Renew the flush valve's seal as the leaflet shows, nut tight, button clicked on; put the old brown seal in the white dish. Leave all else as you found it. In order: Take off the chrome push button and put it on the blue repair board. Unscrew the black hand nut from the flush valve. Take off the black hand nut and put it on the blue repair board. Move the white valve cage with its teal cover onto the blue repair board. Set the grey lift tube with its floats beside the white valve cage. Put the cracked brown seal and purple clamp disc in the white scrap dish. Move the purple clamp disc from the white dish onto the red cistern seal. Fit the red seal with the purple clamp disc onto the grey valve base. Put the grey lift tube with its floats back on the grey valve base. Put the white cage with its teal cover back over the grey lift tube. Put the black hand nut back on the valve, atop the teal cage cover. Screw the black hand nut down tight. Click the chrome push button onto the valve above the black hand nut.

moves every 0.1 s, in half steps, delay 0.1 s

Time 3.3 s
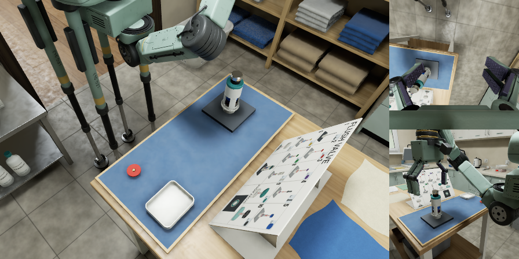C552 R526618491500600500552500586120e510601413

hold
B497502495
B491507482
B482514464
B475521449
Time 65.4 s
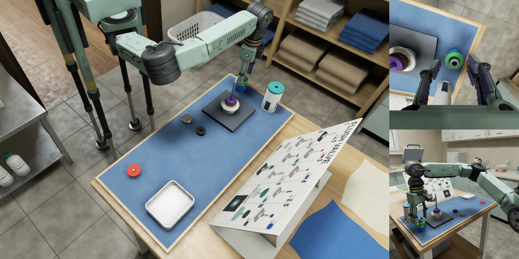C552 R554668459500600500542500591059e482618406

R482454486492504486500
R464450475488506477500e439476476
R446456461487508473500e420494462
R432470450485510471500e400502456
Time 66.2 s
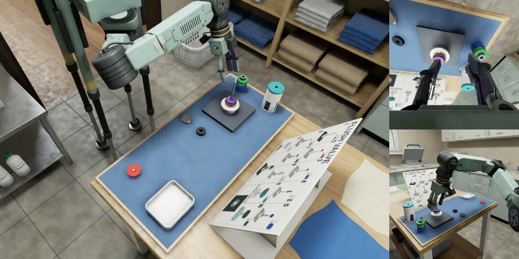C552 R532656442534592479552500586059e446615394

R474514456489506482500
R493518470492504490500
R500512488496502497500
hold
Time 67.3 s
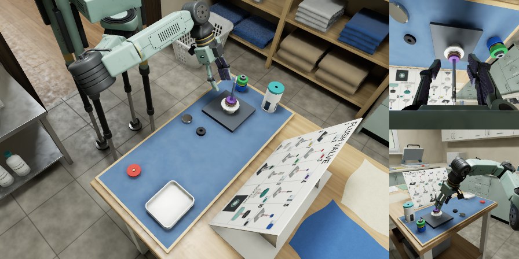C552 R530660434542587473554500584059e438619392

R549560467500500500500
R544554470
R532538480
R518520489
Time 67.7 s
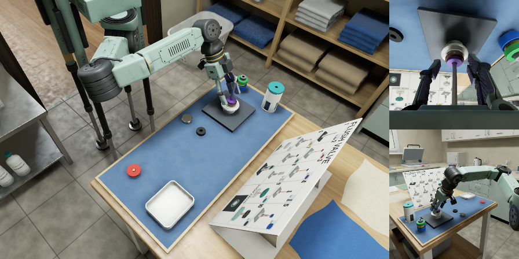C552 R539671429541587473555500584059e442624390

hold
hold
hold
R500500500500500500477
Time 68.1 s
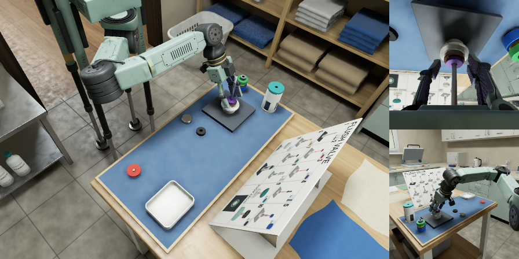C552 R540671428542587473554500584059e443624390

hold
hold
hold
hold
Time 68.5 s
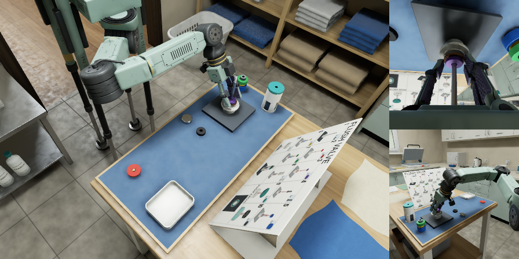C552 R540671428542587473554500584043e443624390

hold
hold
R500500500500500500490
R500498500
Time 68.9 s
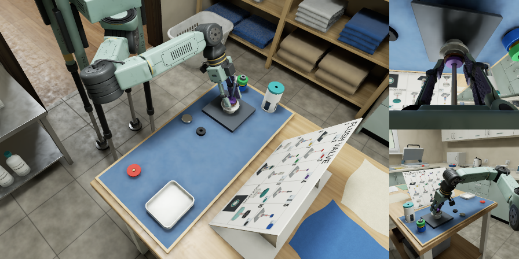C552 R540671428542587473554500584042e443624390

R500492500498500498500
R500476500
R500456500500500500500
R500438500
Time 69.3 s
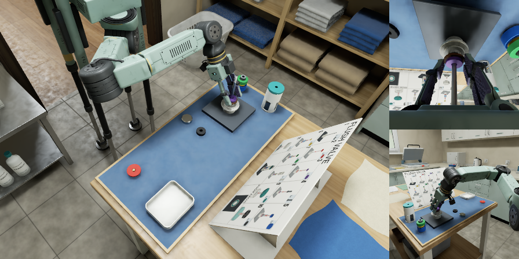C552 R540667428542586473554500584042e442622391

R500426500
R500418500e502472509
R500416500
R500418500
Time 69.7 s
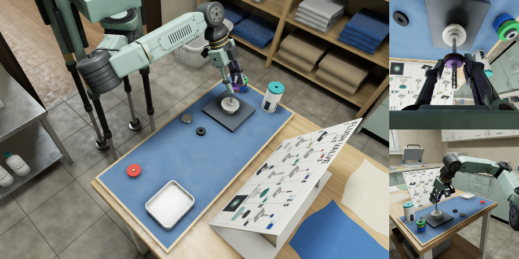C552 R540650428542587473554500584042e443616393

R502420500
R497428493500502500500
R490446478500506500500
R476466453500512500500
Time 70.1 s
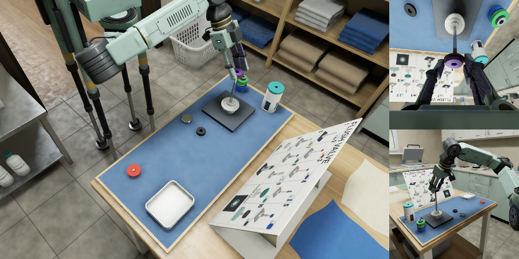C552 R539635426541587472556500583042e442610396

R463488426500516500500
R455506408500518500500
R450516401500520500500
R450522401498522500500
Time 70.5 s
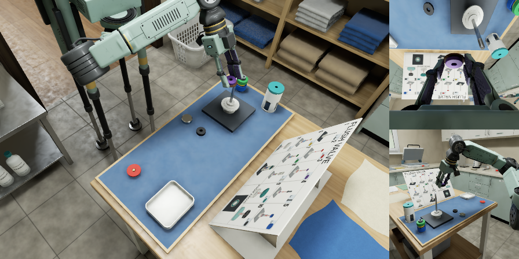C552 R531635408538587468566499575042e430613394

R449526403498522500500
R450532401500522500500
R451532403500520500500e450536496
R451534403498520502500
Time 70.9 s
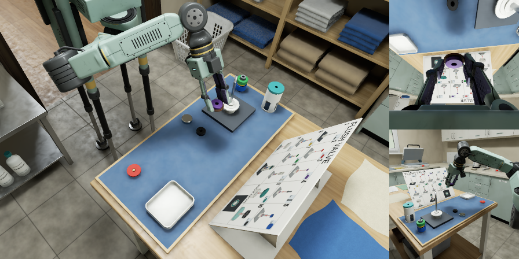C552 R520641387533587462577499564042e418620393

R451536405498520502500
R451536405500520500500
R453536405500520500500
R451538405498520500500
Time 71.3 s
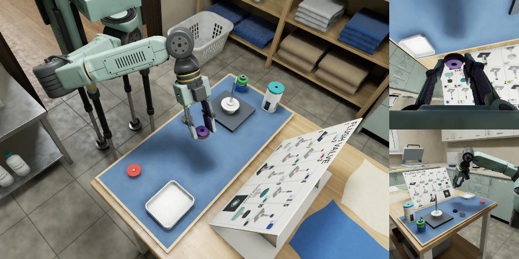C552 R510649367526587458585500553042e409626393

R453540407498520500500
R453544407500520500500e477530502
R453548407500522500500e484534499
R454552410498522500500
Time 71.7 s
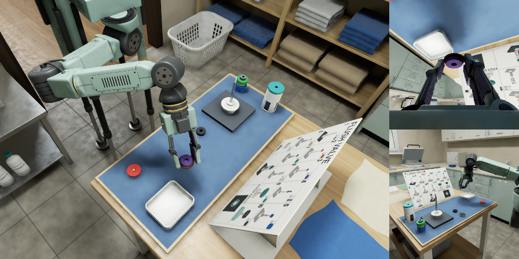C552 R500658347520587455592500539042e404632394

R457556414498520500500
R465560430498518500500
R476560453500514500500
R487546473498510500500
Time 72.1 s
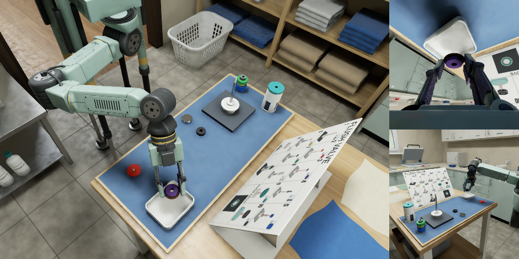C552 R493671332514587452596500527042e402638393

R494522489
R500504498500502500500
hold
hold
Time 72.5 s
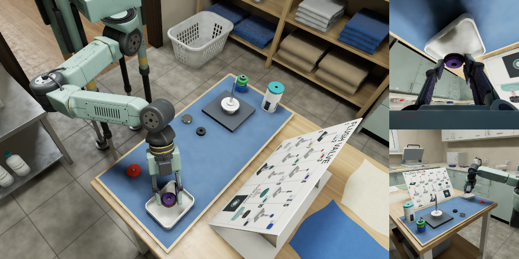C552 R492674331513587451597500524042e402639393

hold
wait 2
R498514502511500504500
R496530501523500506500
R498538502529500508500
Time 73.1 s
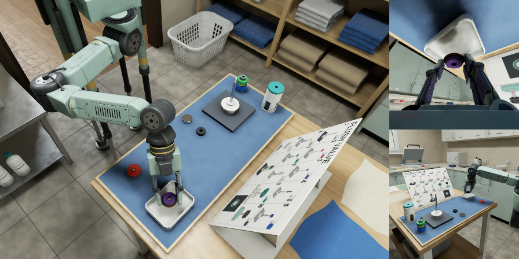C552 R492675331511589456597500525042e405640392

R498538502529500508500
R500528502520500504500
R500520502
R500510500500500500500
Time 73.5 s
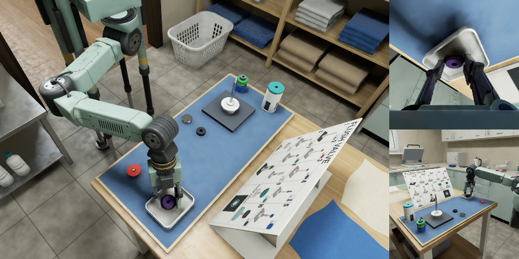C552 R492683331507596472597500525042e409642391

hold
hold
hold
R500500500500500500510
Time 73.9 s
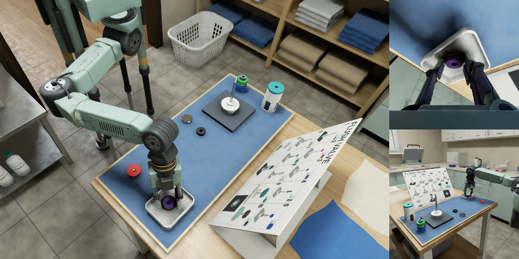C552 R492683331507596472597500525042e409642391

R500500500500500500508
hold
hold
hold
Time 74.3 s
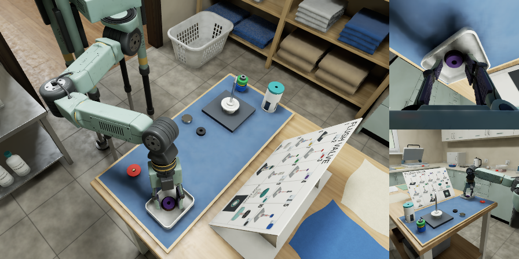C552 R492683331507596472597500525050e409642391

hold
R500500500506500501500
R500500502515500505500
R500498502523500506500
R500498502527500507500
R500498502527500507500
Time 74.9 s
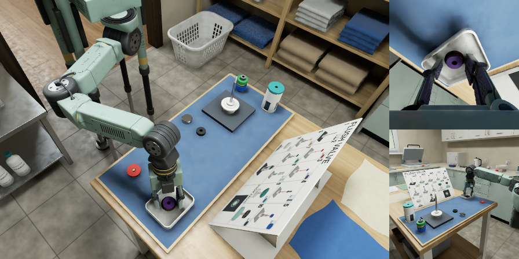C552 R491683332504599483597500525050e415641389

R500500502525500507500
R500500502520500504500
hold
R500500500502500500500
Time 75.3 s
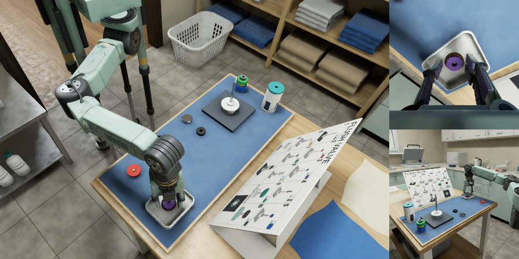C552 R491683332500600500597500525050e422640388

hold
hold
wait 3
R500500500500500500460
R500500500500500500460
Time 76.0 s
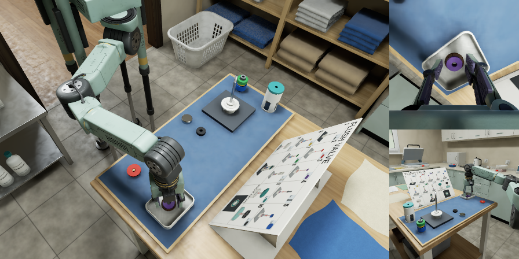C552 R491683332500600500597500525050e422640388

R500500500500500500460
R500500500500500500460
R500500500500500500461
hold
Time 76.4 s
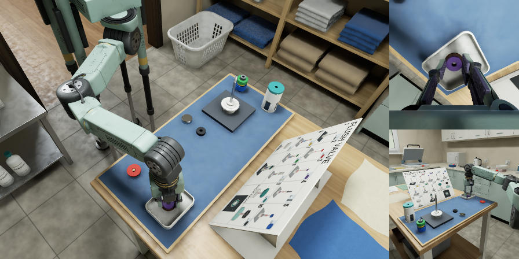C552 R491683332500600500597500525034e422640388

hold
hold
R500496500
R500490500
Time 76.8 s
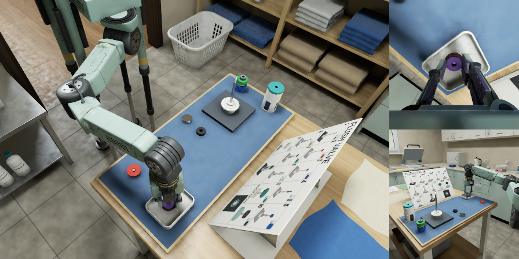C552 R491683332500600500597500525034e422640388

R500482500
R500474500e504474503
R493464507500502500500e495462505
R479454516500506500500e478458510
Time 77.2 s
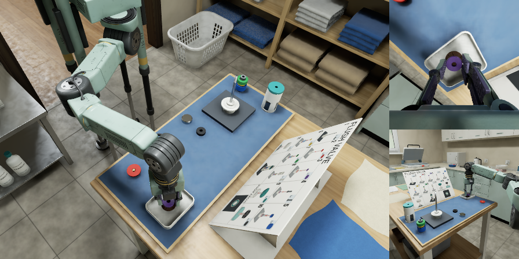C552 R491677332500600500597500524034e422635388

R459456533500512500500e448458518
R441466552500514500500e424462526
R429478562502516500500
R422486567502516500500
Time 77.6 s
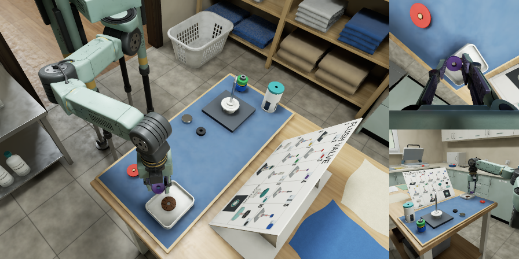C552 R480670342500600498599500515034e408628394

R422492568504516501500
R422500568504516501500
R434512557502514500500
R451528542502512500500
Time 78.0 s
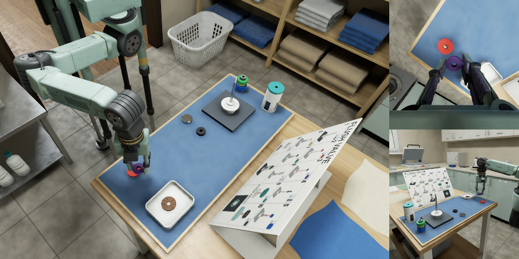C552 R464670355500600499600500504034e389628402

R473528523502508500500
R490516508
hold
hold
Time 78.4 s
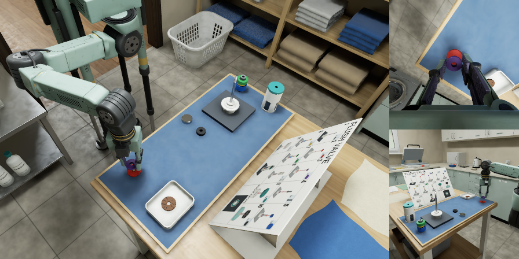C552 R461674358500600500600500500034e385629404

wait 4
R502526500
R502548500
R502546500
R500524500
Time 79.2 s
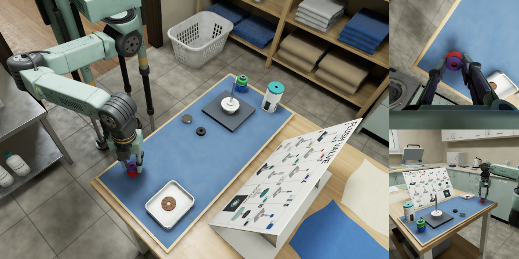C552 R461680358500600500600500500034e385633404

R500508500
R500502500
hold
hold
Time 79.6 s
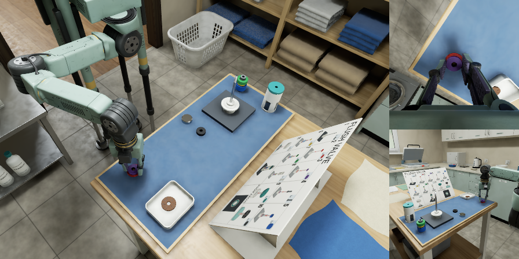C552 R461682358500600500600500500034e384633404

R500500500500500500525
hold
hold
hold
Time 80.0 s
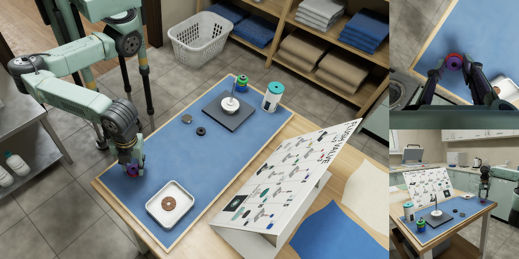C552 R461682358500600500600500500045e384633404

hold
hold
hold
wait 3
R500500500494500501500
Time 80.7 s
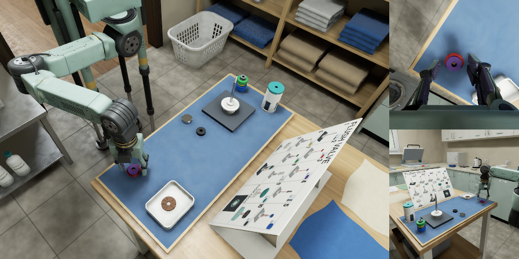C552 R461682358500600500600500500059e384633404

R500502500480500500500
R500502502467500500500
R500500502464500499500
R500500500464500499500
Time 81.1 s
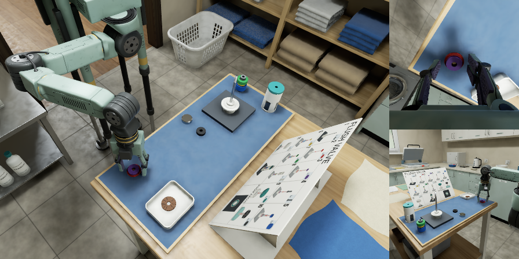C552 R461682358500599483600500500059e380632408

R500500498465500499500
R500500500465500501500
R500500502465500501500
R500502502472500499500
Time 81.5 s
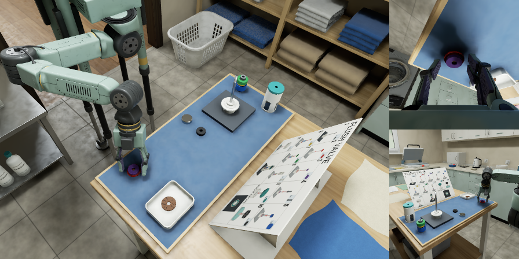C552 R461682358500591458600501500059e375630412

R500508500
R500510500
hold
hold
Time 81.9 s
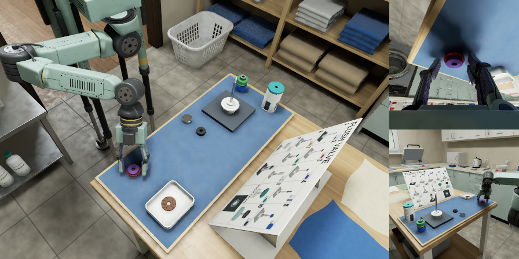C552 R461684358500587450600500500059e374631413

hold
hold
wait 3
R500500500500500500476
hold
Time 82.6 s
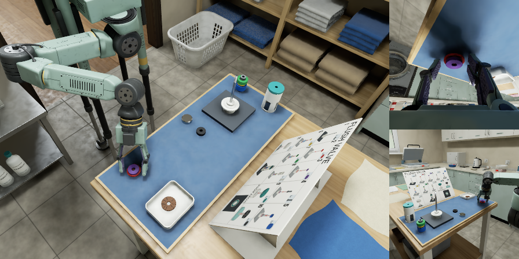C552 R461684358500587450600500500058e374631413

hold
hold
hold
hold
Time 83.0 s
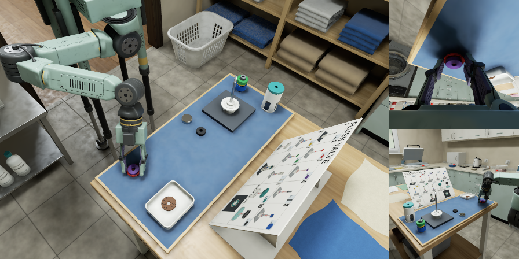C552 R461684358500587450600500500044e374631413

hold
hold
R500496500
R500492500
R500488500
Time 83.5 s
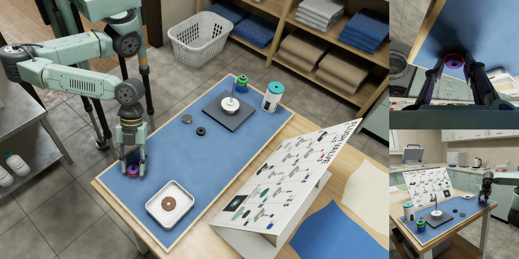C552 R461683358500587450600500500043e374631413

R500486500
R506476503500496502500
R518456514500488502500
R535440529500482500500
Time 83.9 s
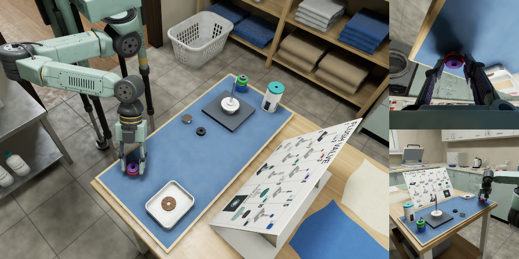C552 R462679359501587450600500502043e375628413

R552436547500476500500
R564442557500474500500
R572446561500474500500
R575450563500474500500
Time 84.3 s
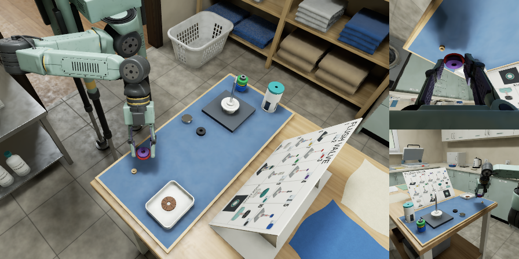C552 R473666369509586451598500519043e380621411

R577454566500472500500
R575458565500472498500
R577458566502474498500
R579458566502474500500e561482467
